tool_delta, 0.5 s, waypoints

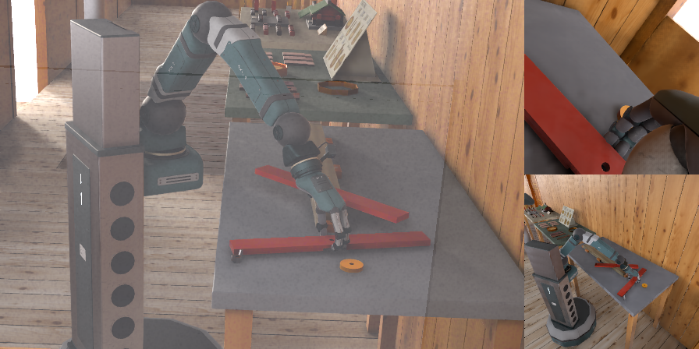R 175 670 1573, 13 99 4, 44 -3 -90, 43, tips 13 17 124, 21 77 125, 4 74 124. Base. Camera 1509, 2 32 95, 100 -5 0

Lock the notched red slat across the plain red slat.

R502499489499500499485t504521496i499485498m500496499 B500500500
